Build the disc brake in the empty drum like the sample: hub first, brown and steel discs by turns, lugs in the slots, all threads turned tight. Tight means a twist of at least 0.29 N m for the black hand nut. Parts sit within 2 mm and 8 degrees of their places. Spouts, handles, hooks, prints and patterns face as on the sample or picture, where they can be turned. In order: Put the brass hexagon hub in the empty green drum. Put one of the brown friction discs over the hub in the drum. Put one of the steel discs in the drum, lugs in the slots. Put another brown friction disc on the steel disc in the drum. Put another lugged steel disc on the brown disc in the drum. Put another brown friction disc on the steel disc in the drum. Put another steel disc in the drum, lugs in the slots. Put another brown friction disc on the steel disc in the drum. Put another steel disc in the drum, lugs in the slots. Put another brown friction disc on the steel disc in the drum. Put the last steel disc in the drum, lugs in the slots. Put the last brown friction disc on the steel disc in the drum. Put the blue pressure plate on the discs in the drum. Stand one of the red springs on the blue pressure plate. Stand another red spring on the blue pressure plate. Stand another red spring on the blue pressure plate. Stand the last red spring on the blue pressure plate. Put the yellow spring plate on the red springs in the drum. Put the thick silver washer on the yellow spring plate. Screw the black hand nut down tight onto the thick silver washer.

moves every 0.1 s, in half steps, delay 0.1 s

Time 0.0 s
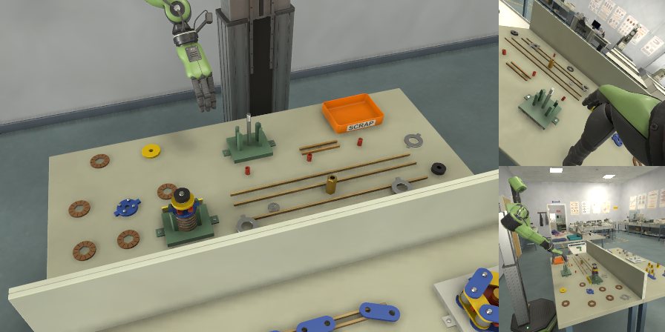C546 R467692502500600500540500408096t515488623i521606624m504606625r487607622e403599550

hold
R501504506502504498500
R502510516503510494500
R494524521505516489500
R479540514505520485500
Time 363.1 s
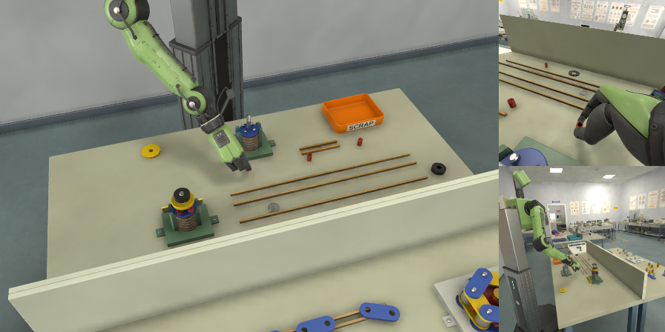C546 R495727469540591513531500405002t515535624i516558625m507544564r490542558e422639519

R525442526500492500500
R534444535502492500500
R536450537500494500500
R527462531500496500500
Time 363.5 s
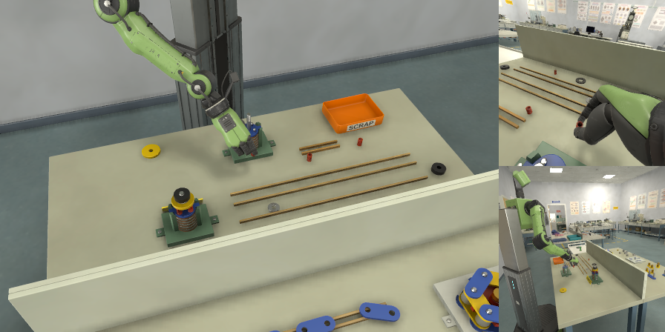C546 R501716474539591516536500407002t515535624i516558625m507544564r490542558e417634517

R518474522
R507488511500498500500
R503494506
hold
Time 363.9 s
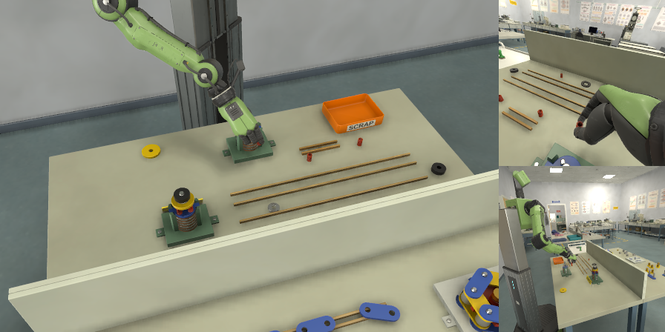C546 R504712478539591516538501407002t515535624i516558625m507544564r490542558e416633518

R500500500
B500500499
B500500490
B500500473
B500500454
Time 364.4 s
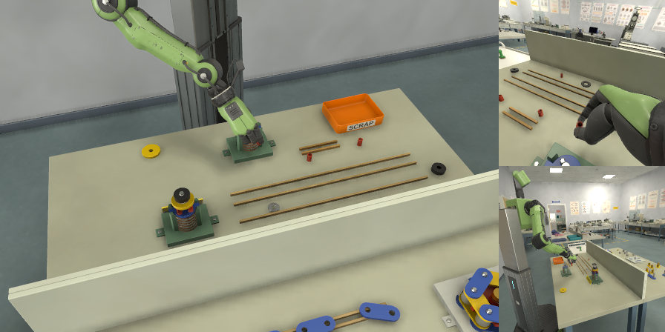C546 R503712478539591516538500407002t515535624i516558625m507544564r490542558e416633519

B500500440
R496500500 B500500434
B500500436
B500500446
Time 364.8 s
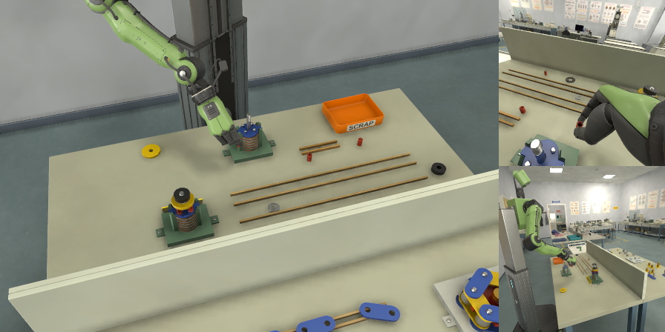C546 R487712476541591510523500403002t515535624i516558625m507544564r490542558e407633530

B500500461
B500500481
R504498500
hold
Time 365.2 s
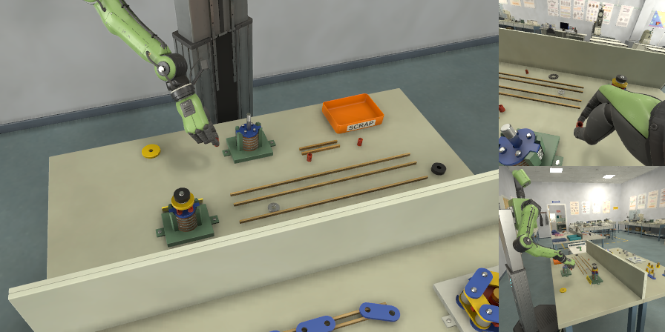C546 R474712477542591505511500401002t515535624i516558625m507544564r490542558e401633540

hold
hold
hold
R515492509
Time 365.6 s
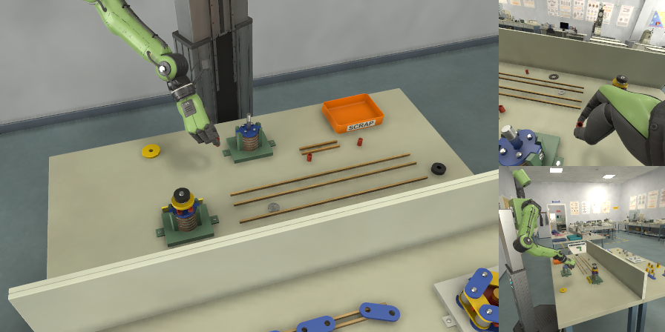C546 R475712477542591505512500401002t515535624i516558625m507544564r490542558e402633540

R534484519
R555470531
R568458540500498500500
R573446543
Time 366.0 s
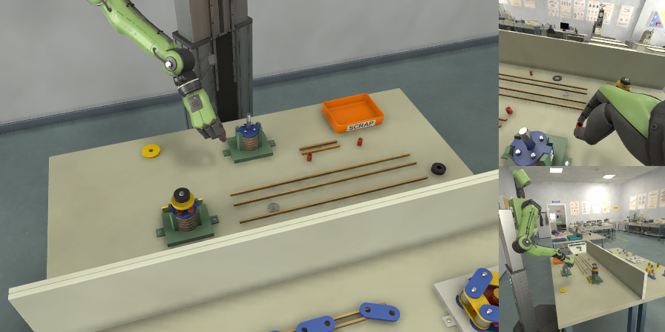C546 R481709480542591505512500401002t515535624i516558625m507544564r490542558e404636544

R571442543500496500500
R566450542
R556468539500496500500
R535496527
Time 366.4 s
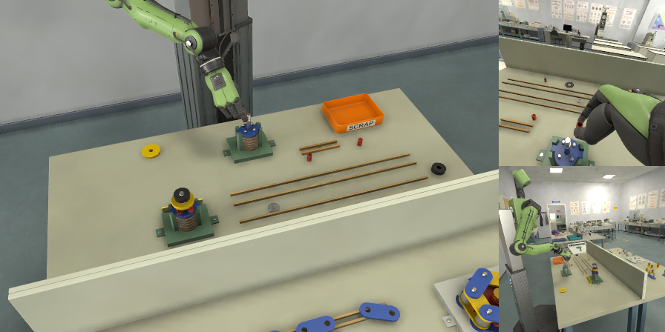C546 R496698488541591506513500401002t515535624i516558625m507544564r490542558e415643556

R515518515
R503520506
R500508504500500498500
R500500502
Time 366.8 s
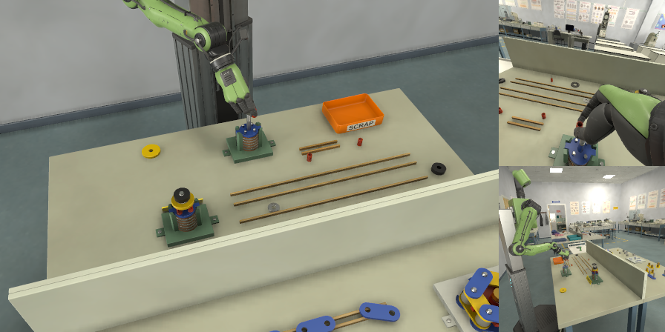C546 R501699492541591506515500401002t515535624i516558625m507544564r490542558e421646562

hold
hold
hold
Rt502507499
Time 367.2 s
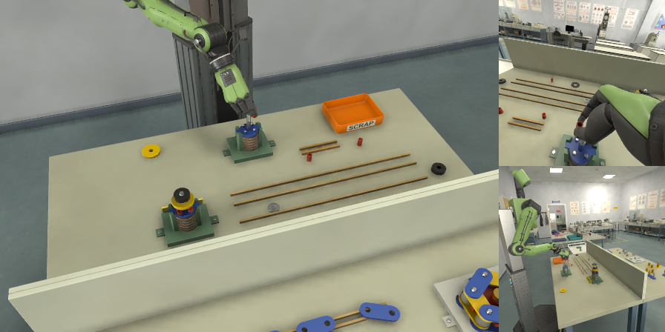C546 R501699492542591506515500401002t515535624i516558625m507544564r490542558e421646562

hold
hold
hold
R500522500498498500500
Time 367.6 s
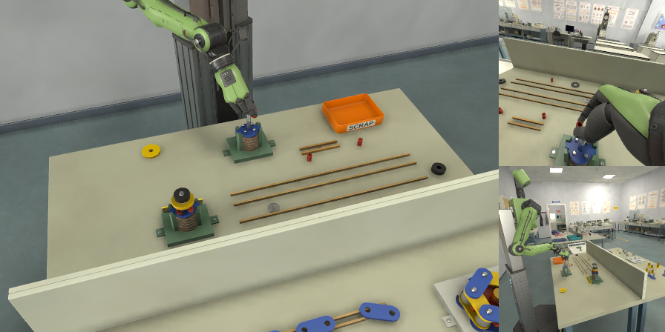C546 R501699492542591506515500401002t516535624i516559625m507544564r490542558e421646562

R500542498
R500552498498498500500
R500544500498498500500
R498534500
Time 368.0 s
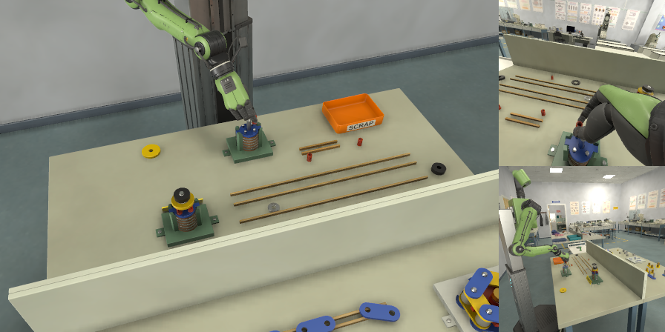C546 R501706492542591506516499401002t517535625i516559625m507544564r490542558e423647563

R498522500t498507498i500495499
R500516498
R500516498
hold
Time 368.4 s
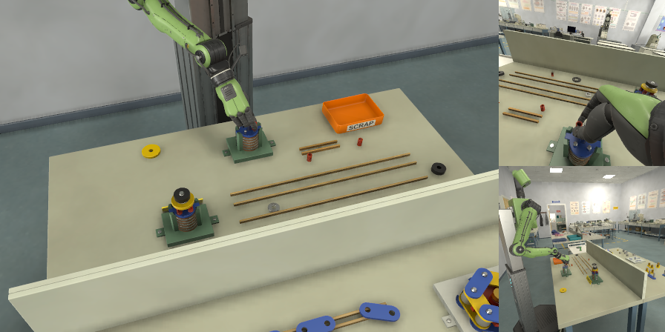C546 R500711492542591505516498401002t518534625i516559625m507544564r490542558e425648563

R500504500
hold
hold
Rt499504499i501497499
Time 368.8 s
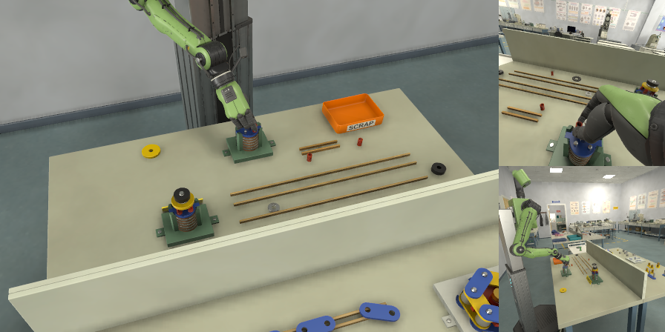C546 R501712492542591505516498401002t518534625i516558625m507544564r490542558e425648563

Rt499500500i500501500
R498500500t500499500i500502500
Rt500497500i499503500
Rt500497500i499504500
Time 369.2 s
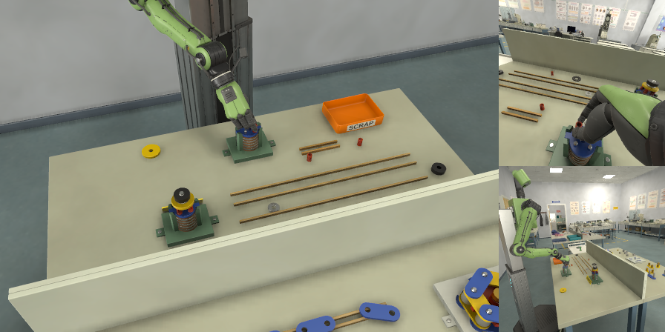C546 R501712492542591505516498401005t518532625i516560625m507544564r490542558e425648563

hold
Rt500498500
Rt499499500m500500502r500499502
Rt498500500m500498504r500499505
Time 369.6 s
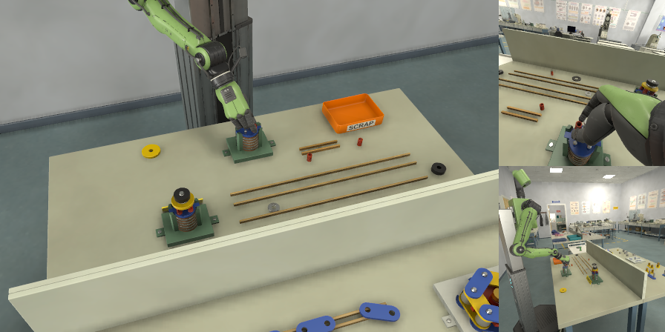C546 R500712492542591505516498401010t518529625i515564626m507544564r490542558e425648563

R500498500m500499507r500499506
R500486500r500499505
R500466500t499501500m500500503r500499503
R502440498m500500502r500499502
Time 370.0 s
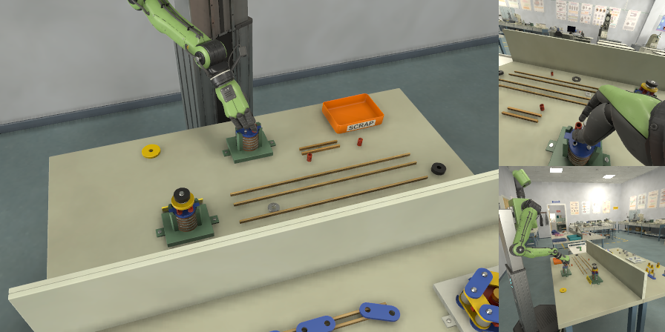C546 R500711492542591505516498401009t516529625i515564626m507543571r490541564e425648563

R500416496498496502500m500500502
R499418488493490511500t499500499r500500501
R496444478490484519500m499501502
R495474468486480525500
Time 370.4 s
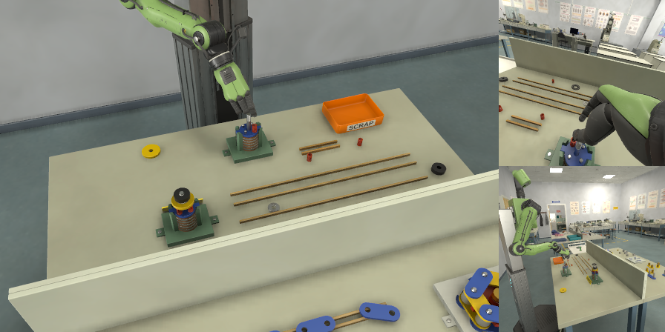C546 R500696490537593504521496402008t515530625i515564626m507543573r490540566e420646560

R495496466485476528500
R494508464484476526500
R495512466486480523500
R493510473490484521500
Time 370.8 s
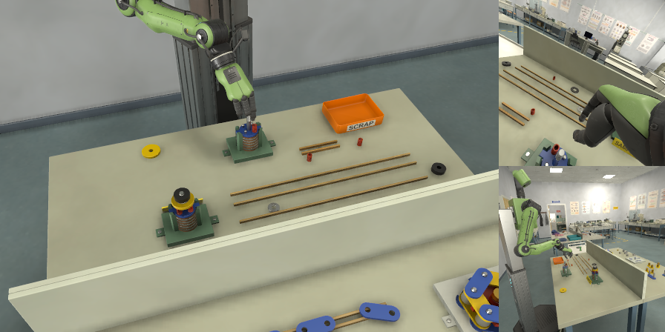C546 R498695483519598499537492408009t515530624i515564626m506543574r490540566e420648553

R496506478493488515500
R497504488495492509500
hold
hold
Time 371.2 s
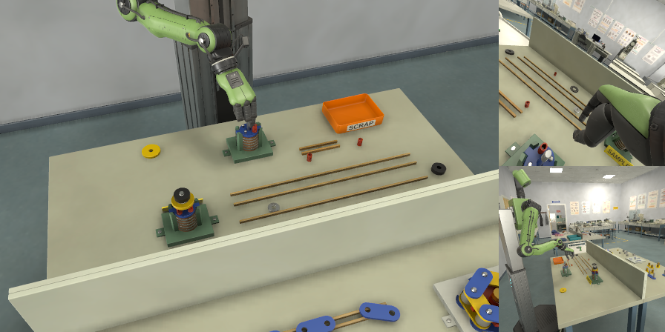C546 R497696479510599495545491411009t515530624i515564626m506543574r490540566e422649549

R500500500
hold
R500494498
R500482500e502482500
R500466500e502466500
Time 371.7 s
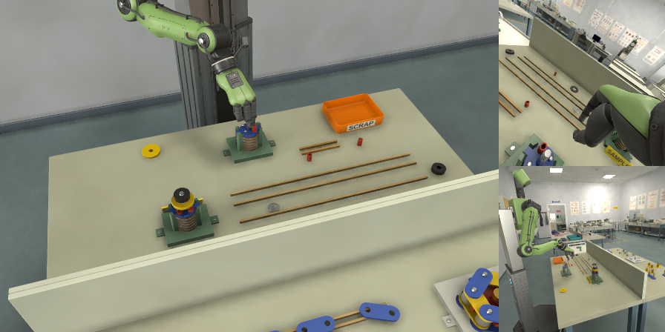C546 R497696479510599495545491411009t515530624i515564626m506543574r490540566e422649548

R500458500e502456502
R500464500e502462500
R500478500e502476502
R500492500
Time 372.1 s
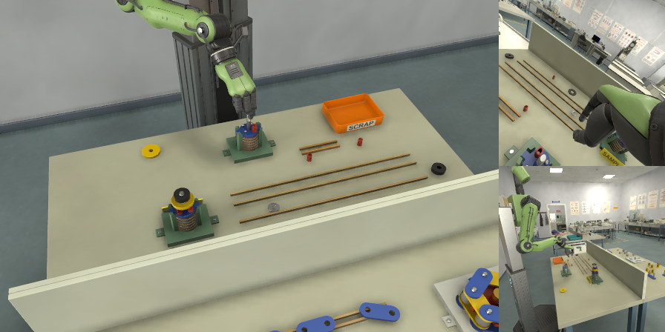C546 R497689479510599495545491411009t515530624i515564626m506543574r490540566e422642548

hold
hold
hold
B500500501
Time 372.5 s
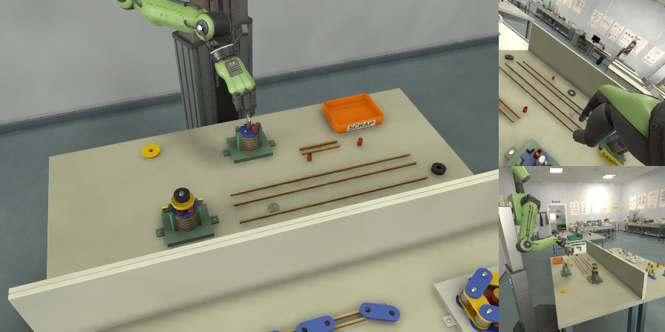C546 R497688479510599495545491411009t515530624i515564626m506543574r490540566e422640548

B500500510
B500500525
R502500500 B500500542
R504500500 B500500556
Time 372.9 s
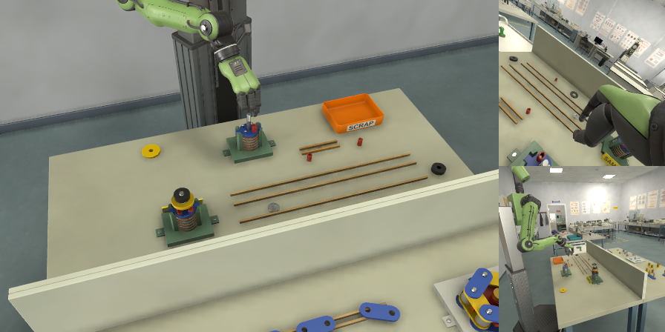C546 R501688480511599496549491413009t515530624i515564626m506543574r490540566e423640547

B500500567
B500500573
R502500502 B500500574
B500500571
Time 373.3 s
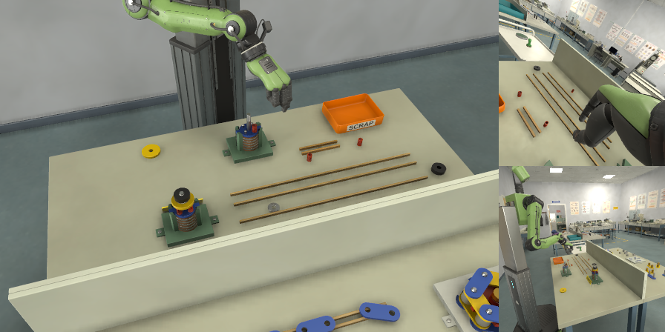C546 R520688484511599498564491424009t515530624i515564626m506543574r490540566e430641536

B500500564
B500500552
R498500500 B500500538
B500500521
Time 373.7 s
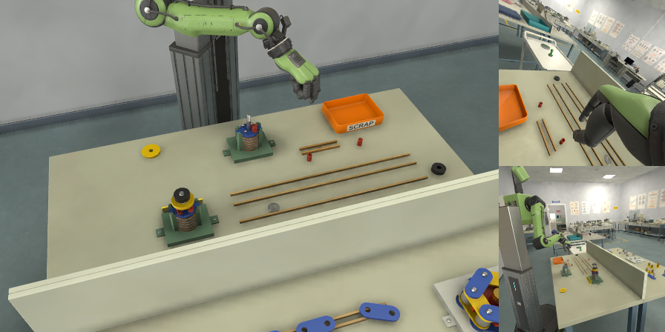C546 R537688492511599500576491436009t515530624i515564626m506543574r490540566e440641527

hold
R498500498
hold
hold
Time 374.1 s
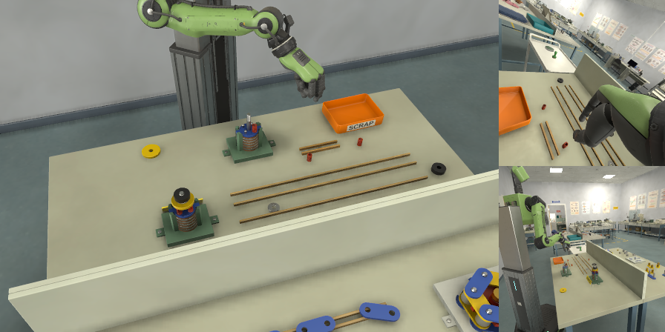C546 R538688493511599500578491438009t515530624i515564626m506543574r490540566e442641525

hold
R503518492496496504500t500497500i500503500
R504538481491490509500
R507562471485484514500
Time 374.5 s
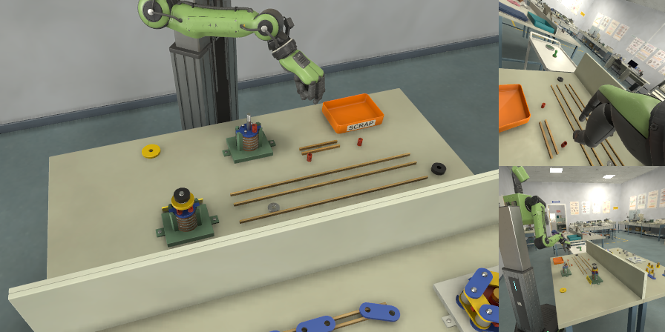C546 R538690491509600498579492439011t515528624i515565626m506543574r490540566e442641524

R509576465483480516500
R508588461482476518500
R506588461480474518500
R505582467481476516500
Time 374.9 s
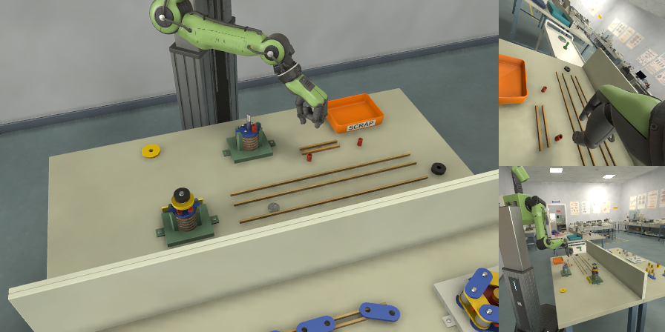C546 R539706484499599487588495453013t515527624i515567626m506544574r490540566e449644524

R501570474485478514500
R500554480489484511500
R499534486493488509500
R499516494496494504500
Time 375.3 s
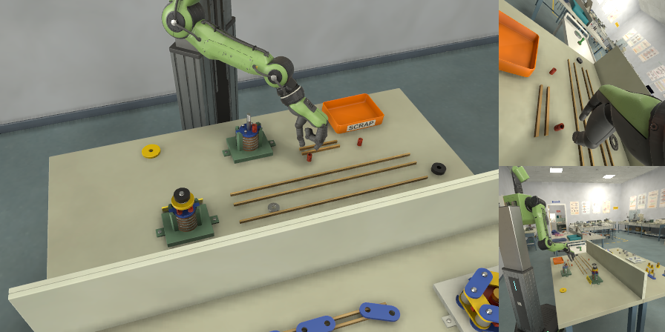C546 R540720478492597477594499466013t515527624i515567626m506544574r490540566e456647524

hold
R500500500
hold
hold
R503514510500496500500
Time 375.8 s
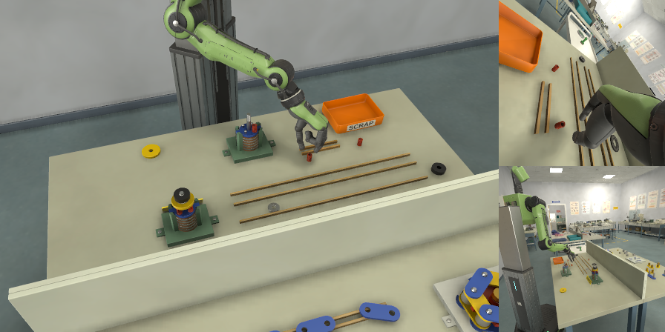C546 R539721478491597475595500468013t515527624i515567626m506544574r490540566e458648524

R506528522500494500500
R507540525500494500500
R504540520500494500500
R501534510
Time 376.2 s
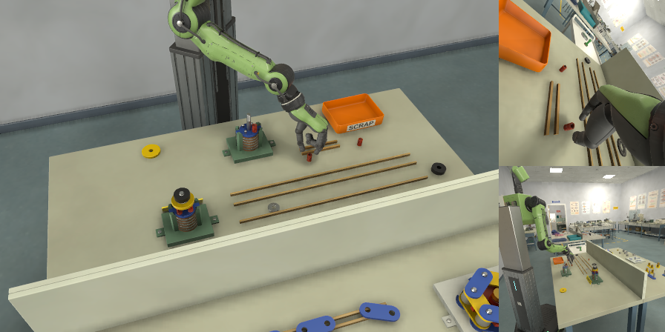C546 R540727481492597475596500471013t515527624i515567626m506544574r490540566e460649526

R500526504
R500514500
hold
hold
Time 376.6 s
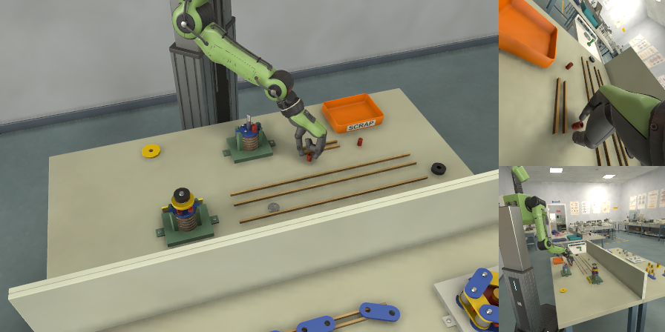C546 R540731482492597475596500472013t515527624i515567626m506544574r490540566e462650527

Rt500504500i500495500
Rt500505500
Ri500494500
Rt500504500i500494500
Rt500503500i501494500
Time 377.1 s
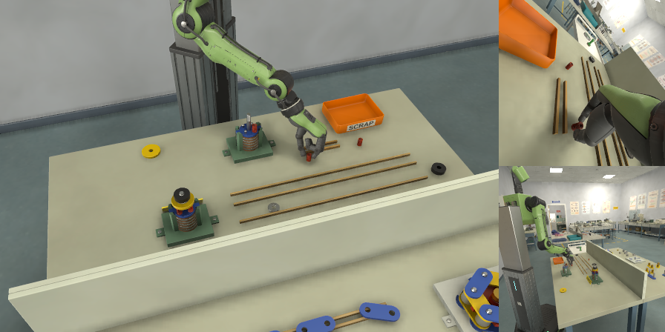C546 R540731482492597475596500472006t515531624i515561626m506543574r490540566e462650527

Rt500503500i501494500
Rt500501500i500497499
Rt501506498i501493497m500500498r500500498
Rt501508498i501493497m501500497r500500497
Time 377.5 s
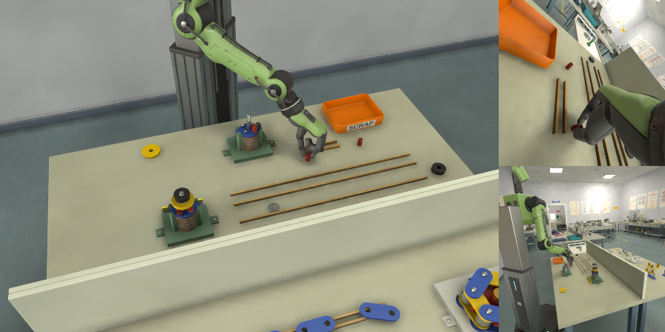C546 R540731482492597475596500472004t515532625i516557626m506543574r490540566e462650527

Rt501509498i501493498r500500497
Rm500500497r500500497
Rm500500497r500500497
Ri501492498m500500497r500500497
